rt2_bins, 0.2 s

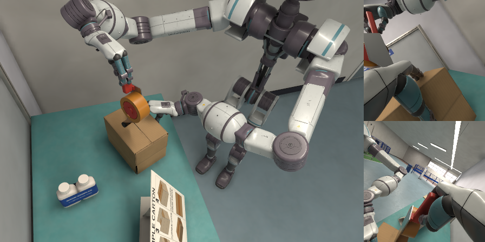R 666 -304 483, 5 38 -92, 18 91 38, 10, tips 23 43 152, 29 78 155, 6 70 153. L 571 -297 161, 44 -39 -81, -60 54 -59, 119, tips 22 13 152, 30 -132 153, 6 -130 155. Base. Camera 1120 206 1137, -54 -29 -79, -60 79 11

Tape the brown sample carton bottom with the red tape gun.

0 129 166 123 121 130 128 255 128 128 128 128 128 128 128 128 128 128 128 128 128 128 128 21 128 128 128 128 128 128 128 128 128 128 128 128
